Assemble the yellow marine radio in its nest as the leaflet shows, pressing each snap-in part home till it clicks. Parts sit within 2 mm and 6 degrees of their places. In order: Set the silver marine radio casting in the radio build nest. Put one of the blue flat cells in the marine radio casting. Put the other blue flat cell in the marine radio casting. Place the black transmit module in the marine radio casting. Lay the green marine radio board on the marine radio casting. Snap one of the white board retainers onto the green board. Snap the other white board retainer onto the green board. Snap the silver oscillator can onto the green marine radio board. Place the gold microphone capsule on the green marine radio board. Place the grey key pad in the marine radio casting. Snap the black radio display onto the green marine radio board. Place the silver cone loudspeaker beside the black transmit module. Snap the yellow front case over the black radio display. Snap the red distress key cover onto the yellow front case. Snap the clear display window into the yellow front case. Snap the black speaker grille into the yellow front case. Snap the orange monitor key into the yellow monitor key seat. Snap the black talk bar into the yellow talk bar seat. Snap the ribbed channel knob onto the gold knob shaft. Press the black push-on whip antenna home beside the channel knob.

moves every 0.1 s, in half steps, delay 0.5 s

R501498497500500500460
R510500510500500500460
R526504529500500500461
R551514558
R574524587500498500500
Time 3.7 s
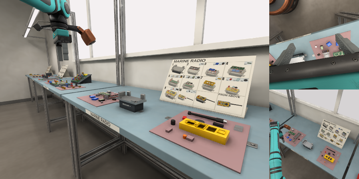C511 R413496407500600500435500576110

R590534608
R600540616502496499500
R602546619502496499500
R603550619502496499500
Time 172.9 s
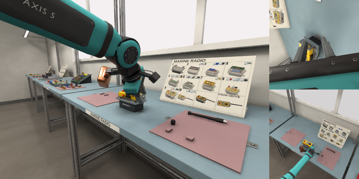C511 R511537377527574561462567436038

R568516457522562580500
R564520459519558574500
R556522464516550565500
R545526470511538551500
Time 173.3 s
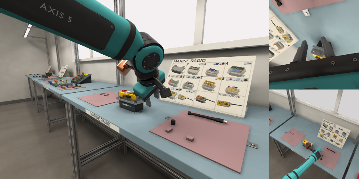C511 R521539371518574565421551465038

R536528478507528537500
R525528484504518523500
R513524490
R506516494
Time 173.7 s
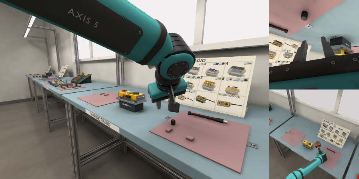C511 R531542365510572569402517496038

R501510497
hold
hold
hold
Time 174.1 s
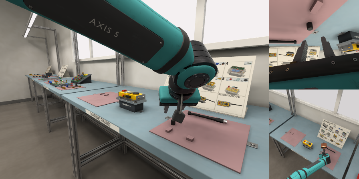C511 R536546362507571570400500509038

hold
R497516499500500500489
R499534498
R499542498
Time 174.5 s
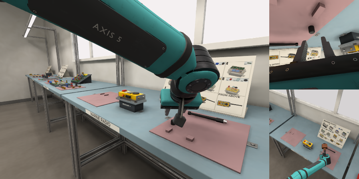C511 R536547362507571570400500510038

R500538500
hold
R497512499
hold
hold
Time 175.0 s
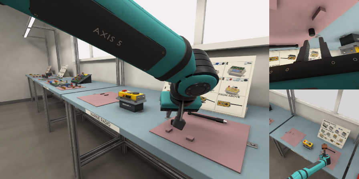C511 R536551362506571570400500510027

hold
hold
R499498498500500500480
hold
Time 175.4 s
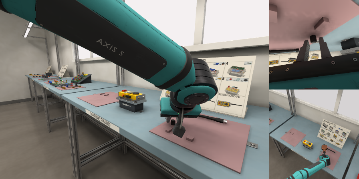C511 R536554362507571570400500510027

hold
hold
R498488501500504504500
R497470502499510514500
R493454504498522533500
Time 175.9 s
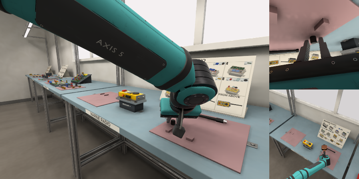C511 R536555362507571570400500510015

R487444510495536553500
R481444515494546570500
R476452523490554579500
R472460527487556583500
R467468530484558582500
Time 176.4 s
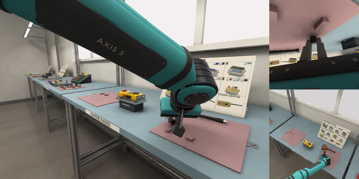C511 R536553362506571570401496512015

R463474532482560581500
R461478536479560581500
R461482536474560581500
R461486536472560580500
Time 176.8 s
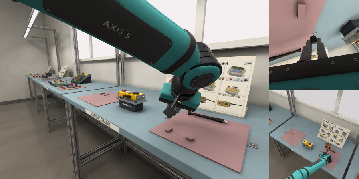C511 R534545364496574567413464535015

R461488536469560579500
R460490539468562578500
R460492539465562577500
R458494540463560576500
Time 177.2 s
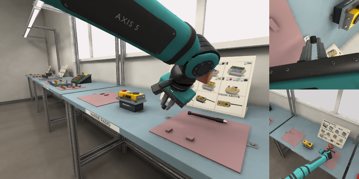C511 R529542369485576564450439561015

R458496540460560575500
R456496541457560575500
R455500539457556570500
R459502537460550564500
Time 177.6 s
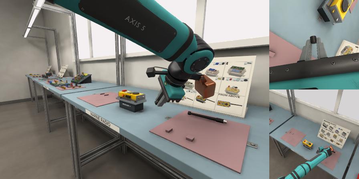C511 R523540375473576559498438579015

R463502532465542552500
R470504528471532542500
R474504524477522529500
R477508520
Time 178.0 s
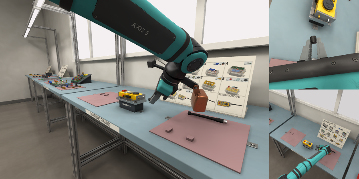C511 R517540381461574554544463582015

R481506515493506508500
hold
R493500504501502502500
hold
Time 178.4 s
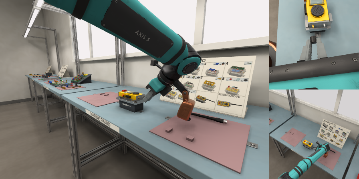C511 R512540386452572551568493573015

hold
R499498498
hold
R497498502
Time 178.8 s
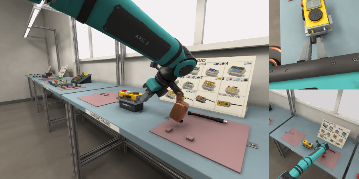C511 R510542389450571550571500571015

R491498508
R486498512500502500500
R485498513
R485498513
R487498510
